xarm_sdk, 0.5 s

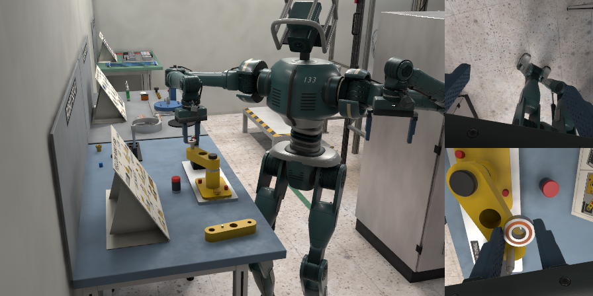R 374 -295 1056, 1 0 -100, 83 -56 1, 35. L 311 390 1168, 0 0 -100, 34 -94 0, 110. Base. Camera 1654 613 1608, -80 -48 -35, -52 86 0
right.set_servo_cartesian([373.7, -295.3, 1055.6, 179.7, 0.0, 56.1])
right.set_gripper_position(268)
left.set_servo_cartesian([310.7, 390.2, 1168.5, 179.7, 0.1, 19.8])
left.set_gripper_position(850)
base.move(0.0, 0.0, 0.0)

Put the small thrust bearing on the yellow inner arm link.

right.set_servo_cartesian([348.9, -317.0, 1076.2, 180.0, 0.3, 55.3])
right.set_gripper_position(1)
left.set_servo_cartesian([311.0, 390.2, 1168.5, 179.8, 0.1, 19.8])
